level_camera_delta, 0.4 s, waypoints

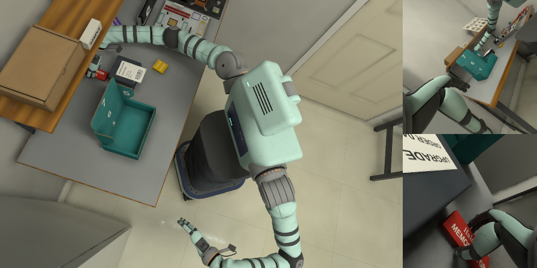R -286 1125 620, -19 98 7, -33 0 -94, 40, tips 13 12 105, 18 64 105, 3 65 105. L 141 1007 -60, -34 89 28, 59 44 -67, 81, tips 13 11 103, 18 -89 104, 4 -89 106. Base. Camera 1961, 18 94 29, 98 -19 0

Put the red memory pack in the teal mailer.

R500471468500519500485t501513499i500491499m500495499 L500500500500500500500t500500500i500500500m500500500 B500500500
